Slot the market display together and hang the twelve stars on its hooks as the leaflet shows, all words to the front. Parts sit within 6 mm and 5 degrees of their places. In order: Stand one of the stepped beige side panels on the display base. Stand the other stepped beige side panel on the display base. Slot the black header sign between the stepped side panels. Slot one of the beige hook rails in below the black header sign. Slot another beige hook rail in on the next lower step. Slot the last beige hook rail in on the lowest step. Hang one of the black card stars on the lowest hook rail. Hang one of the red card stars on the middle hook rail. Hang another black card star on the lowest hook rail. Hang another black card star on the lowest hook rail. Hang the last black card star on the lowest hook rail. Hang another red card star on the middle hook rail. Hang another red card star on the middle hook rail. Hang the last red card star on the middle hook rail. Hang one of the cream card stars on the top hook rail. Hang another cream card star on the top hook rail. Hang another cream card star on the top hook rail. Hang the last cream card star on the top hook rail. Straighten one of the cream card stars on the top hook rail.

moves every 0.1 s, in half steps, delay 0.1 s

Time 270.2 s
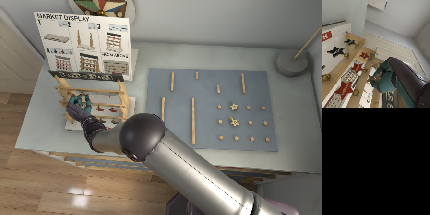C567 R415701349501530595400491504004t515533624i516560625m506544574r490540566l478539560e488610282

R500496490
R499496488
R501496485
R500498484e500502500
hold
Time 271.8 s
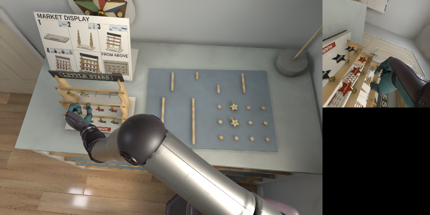C567 R418699338500533594400493503014t515527624i515567625m506544574r490540566l478539560e489604280

R642504449460488489500e586408536
R659506449456486487500
R663508450454486488500
R665510450452486488500
R666510454452486486500
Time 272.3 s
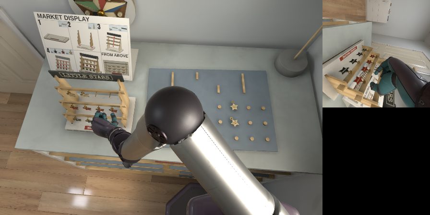C567 R444701328496556583400499495014t515526624i515567625m506544574r490540566l478539560e506586286

R667512458452486486500e652448545
R669514465452484486500
R664516475454484488500
R656516483456486487500
R643516490460488489500
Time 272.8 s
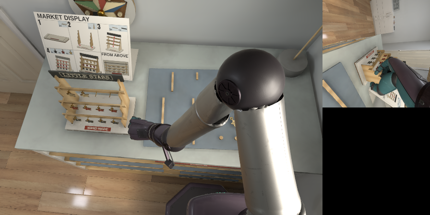C567 R477704319494580560401505484014t515526624i515567625m506544574r490540566l478539560e536576296

R628516495463488490500
R617516500467490491500
R615516509469490491500
R617516516471490490500e753636477
R620514522469490491500e724642457
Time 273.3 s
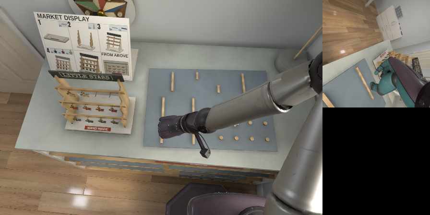C567 R503709317497593537404507474014t515526624i515567625m506544574r490540566l478539560e579584301

R631516525465490492500
R642522527461488491500
R653528533457486489500
R658532538457486489500
R659534539455486490500
